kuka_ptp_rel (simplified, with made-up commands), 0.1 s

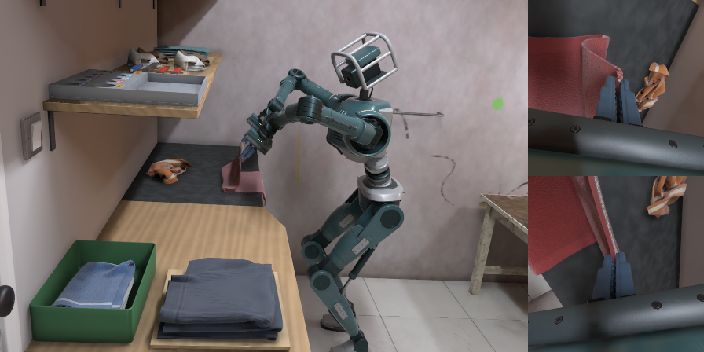R joints 119 37 -119 118 -115 63 -2, 516 -130 960, 62 2 -78, 78 1 62, 3. L joints 115 31 -117 114 63 -65 2, 523 104 945, 62 0 -78, 78 0 62, 5. Torso joints 326. Base. Camera 532 2085 1516, -5 -95 -31, -100 3 6

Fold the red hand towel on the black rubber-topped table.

R: PTP_REL {A1 -1.06, A2 0.63, A3 -0.70, A4 2.93, A5 -3.73, A6 0.89, A7 3.43}
R: GRIP(0.0)
L: PTP_REL {A1 -0.98, A2 -0.17, A3 -0.66, A4 2.55, A5 -3.51, A6 -1.32, A7 3.61}
L: GRIP(6.8)
